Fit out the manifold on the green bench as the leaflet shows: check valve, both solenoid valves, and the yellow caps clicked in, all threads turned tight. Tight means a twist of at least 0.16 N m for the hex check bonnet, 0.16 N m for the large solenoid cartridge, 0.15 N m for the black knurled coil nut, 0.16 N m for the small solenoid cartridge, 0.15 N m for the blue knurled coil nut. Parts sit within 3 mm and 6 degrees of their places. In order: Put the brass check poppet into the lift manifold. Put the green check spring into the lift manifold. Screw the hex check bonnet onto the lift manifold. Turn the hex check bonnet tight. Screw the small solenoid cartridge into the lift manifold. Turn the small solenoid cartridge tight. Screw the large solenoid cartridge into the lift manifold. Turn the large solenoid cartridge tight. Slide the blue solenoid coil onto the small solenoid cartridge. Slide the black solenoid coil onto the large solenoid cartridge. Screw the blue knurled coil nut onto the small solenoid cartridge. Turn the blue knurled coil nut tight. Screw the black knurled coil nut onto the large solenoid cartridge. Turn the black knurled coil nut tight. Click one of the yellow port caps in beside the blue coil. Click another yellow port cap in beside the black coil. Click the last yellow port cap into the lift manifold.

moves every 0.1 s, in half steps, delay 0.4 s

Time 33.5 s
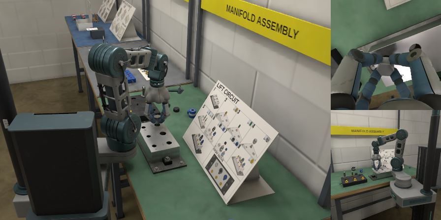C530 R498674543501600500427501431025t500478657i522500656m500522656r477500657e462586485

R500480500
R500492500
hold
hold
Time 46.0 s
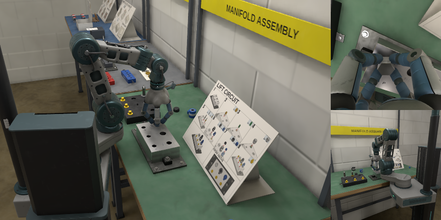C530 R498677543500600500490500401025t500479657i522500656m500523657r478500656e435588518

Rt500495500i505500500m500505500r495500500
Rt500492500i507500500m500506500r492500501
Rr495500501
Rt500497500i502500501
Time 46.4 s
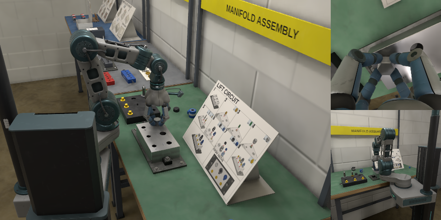C530 R498677543500600501418500443028t500477658i524500657m500524657r477500656e433587524

R500500500500474500500m500501500
R502500499500428500500
R500500500500392500500
R500500500500380500500
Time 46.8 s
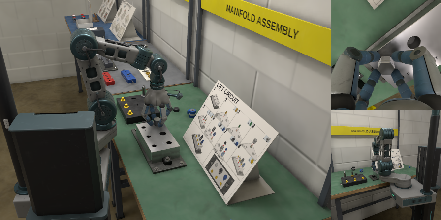C530 R498677543500600500411500454041t500470658i530500657m500530657r470500657e433586526

R500500500500378500500
R500500500500380500500
R500500500500380500500
R500500500501380502500
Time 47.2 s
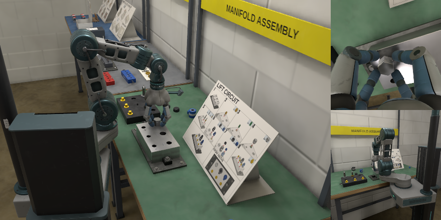C530 R498677543500600500440500420043t500469658i530500658m500531658r470500657e433587524

R500500500501378502500e512504468
R502500499500378500500
R501498497500380500500
R500500500501380502500
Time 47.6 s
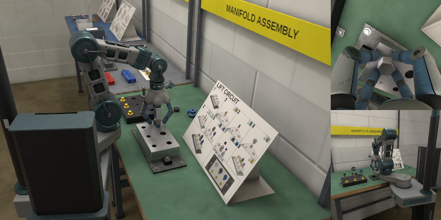C530 R498677543500600499523499403043t500469658i530500658m500531658r470500657e434587520

R500500500501380502500
R500500500500380500500
R500500500500380500500
R500500500500380500500e525500462
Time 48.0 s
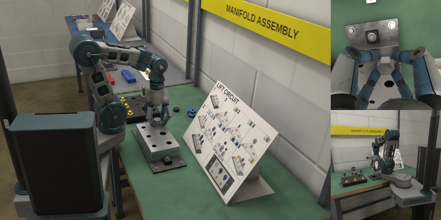C530 R498677543500600500590499456043t500469658i530500658m500531658r470500657e436588514

R500500500500380500500
R500500500500380500500
R500500500500378500500
R500500500500378500500
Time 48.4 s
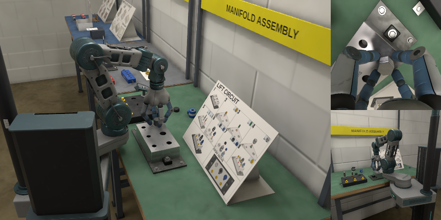C530 R498677543500600500591500541043t500469658i530500658m500531658r470500657e440589507

R500500500500380500500
R500500500500380500500
R500500500500380500500
R500500500500380500500
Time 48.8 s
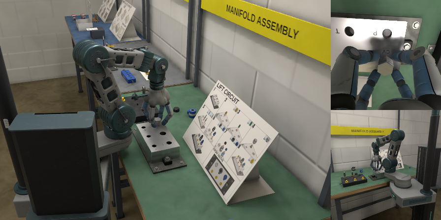C530 R498677543500600500526500597043t500469658i530500658m500531658r470500657e445589500

R500498500500380500500
R500498500500380500500
R500500500500380500500
R500500500500380500500
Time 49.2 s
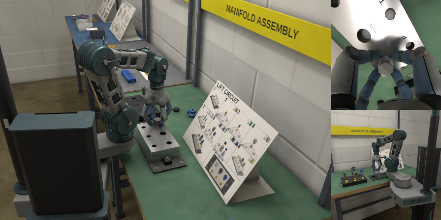C530 R498677543500600500442500582043t500469658i530500658m500531658r470500657e450588494

R500500500500380500500t500505500i494500500m500495500r505500500
R500500500500378500500e528496480
R500500500500404500500t500506500i494500500m500495500
R499500498500452500500t500506500i494500500m500495500r505500500
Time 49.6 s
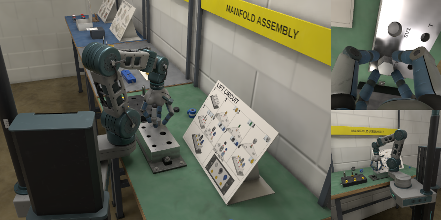C530 R498677543500600500400500508043t500469658i530500658m500531658r470500657e455587490

Rt500506500i499500499m500495500r500500501
Rt500503500m500495500r499500500
R500500500t500500499m500498500r499500500
R500500500500508500500t500507497i487500496m500491496r511500496
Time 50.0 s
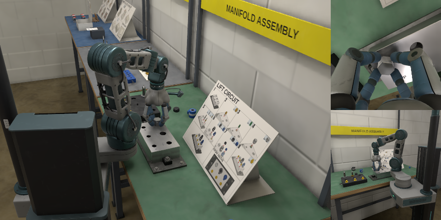C530 R498677543500600499426500433033t500474658i526500658m500526658r474500657e461587487

R500500500500550500500t500514494i478500491m500482491r520500491
R500500500500594500500t500518491i472500486m500476486r526500487
R498500501500616500500
R498500501500620500500
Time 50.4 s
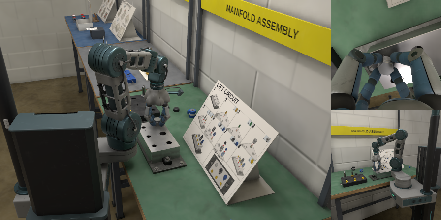C530 R498677543500600500430500429027t500477658i526500658m500523658r473500658e461587487

R498500501500622500500
R500500500500622500500t500516492e485502510
R500500500500622500500
R500500500500622500500
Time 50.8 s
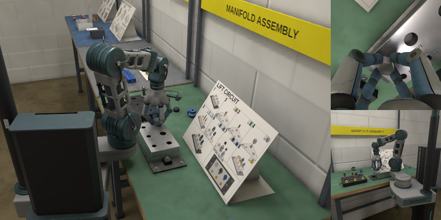C530 R498677543500600500403500476024t500479657i524500658m500522657r476500657e458587488

R498500501500622500500
R498500501500620500500
R500500500500620500500
R500500500500622500500
